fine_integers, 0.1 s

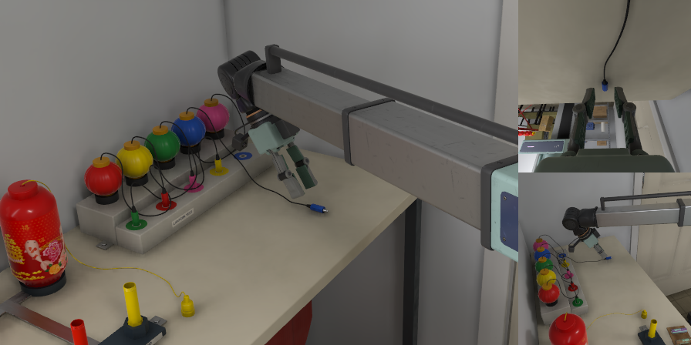R 820 -464 48, -52 0 -86, 0 -100 0, 33. Camera 93 625 733, 54 -71 -45, -81 -58 -6
81956,-46352,4780,30252,-10,-8432,3267

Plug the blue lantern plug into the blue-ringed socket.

81891,-46338,4647,30191,15,-8642,3265
